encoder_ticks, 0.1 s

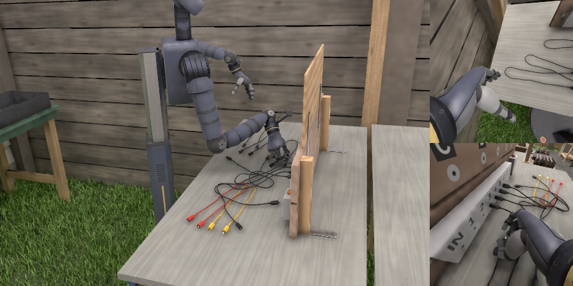R joints 8 6 -26 98 -37 -114 140, 459 -251 42, 45 -21 -87, -46 -89 -2, 13, tips 17 27 106, 17 67 108, 6 43 74, -10 40 66, -22 39 60. L joints 21 92 -39 125 79 -50 50, 390 331 192, -27 -33 -90, -95 -9 31, 96, tips 15 12 123, 21 -106 124, 4 -106 125, -13 -107 122, -28 -104 102. Torso joints 782. Base. Camera -119 -1853 828, 14 91 -38, 98 -17 -5
2140,2113,1752,3162,1624,757,3641,13,17,27,106,17,67,108,6,43,74,-10,40,66,-22,39,60,2288,3092,1600,3466,2943,1484,2613,96,15,12,123,21,-106,124,4,-106,125,-13,-107,122,-28,-104,102,782,0,0,2048

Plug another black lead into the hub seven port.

2105,2172,1740,3285,1678,761,3560,14,17,26,106,17,68,108,6,43,74,-10,40,66,-21,39,59,2288,3093,1600,3468,2942,1484,2615,96,15,12,123,21,-106,124,4,-106,125,-13,-107,122,-28,-104,102,781,0,0,2048
